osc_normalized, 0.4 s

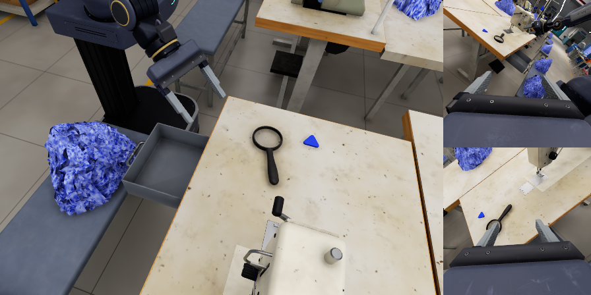R 498 -490 948, 71 -26 -65, -50 -84 -21, 80. L 346 70 974, 25 -91 -32, -82 -38 42, 110. Camera 635 -874 1342, -14 59 -80, 95 30 5

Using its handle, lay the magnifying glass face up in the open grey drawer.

[0.437, 0.011, -0.251, 0.136, 0.298, -0.469, 0.04, 0.000, 0.000, 0.000, 0.000, 0.000, 0.000, -1.00]
